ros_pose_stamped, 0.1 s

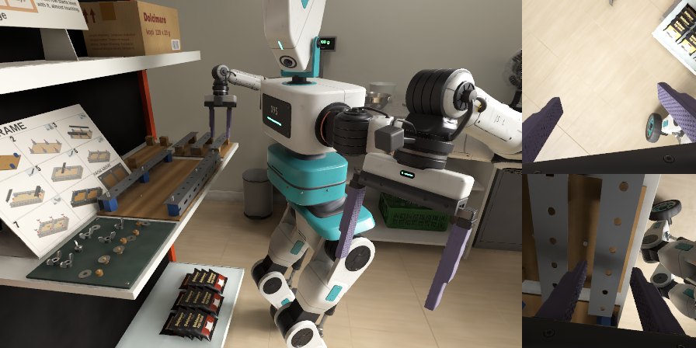R 213 -432 68, 13 22 -97, -87 49 0, 58. L 209 544 121, 25 9 -96, 36 -93 0, 128. Base. Camera 500 806 435, -33 -86 -40, -93 36 -1
right_pose: {position: {x: 0.2131, y: -0.4321, z: 0.0681}, orientation: {x: -0.499, y: 0.857, z: 0.062, w: 0.111}}
right_gripper: {position: 0.0581}
left_pose: {position: {x: 0.2085, y: 0.5440, z: 0.1206}, orientation: {x: -0.974, y: -0.183, z: -0.131, w: 0.024}}
left_gripper: {position: 0.1277}
base: {forward: 0.0000, left: 0.0000, turn_left: 0.000}

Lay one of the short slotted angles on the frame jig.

right_pose: {position: {x: 0.2136, y: -0.4325, z: 0.0683}, orientation: {x: -0.499, y: 0.857, z: 0.063, w: 0.109}}
left_pose: {position: {x: 0.2085, y: 0.5440, z: 0.1205}, orientation: {x: -0.974, y: -0.182, z: -0.132, w: 0.023}}
left_gripper: {position: 0.1280}
